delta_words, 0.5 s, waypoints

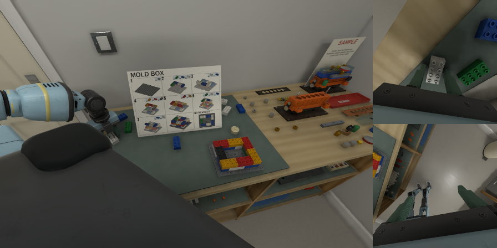R 445 234 -2, 0 100 0, 84 0 -54, 110. L -349 537 449, 0 100 0, 71 0 70, 44. Base. Head 33 45. Camera 566, 0 71 71, 100 0 0

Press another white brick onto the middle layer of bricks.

R right 0 L right 0 tipaway 0 close 42 B500500500
